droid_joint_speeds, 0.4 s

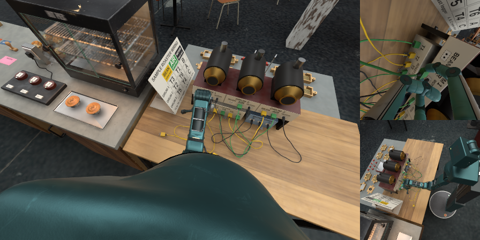R joints -9 21 90 -1 -105 15, 602 52 150, 71 -7 -70, 69 -9 71, 31, tips 0 30 106, 19 11 151, -17 10 151. Torso joints 834. Base. Head 19 60. Camera 93 21 852, 47 16 -87, 33 -94 0

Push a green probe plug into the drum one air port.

[0.03, 0.09, -0.15, 0.01, 0.05, -0.02, 0.89, 0.000, 0.000, 0.000, 0.000, 0.000, 0.000, 0.000, 0.000, 0.000, 0.000, 0.000, 0.000, 0.000, 0.00, 0.00]
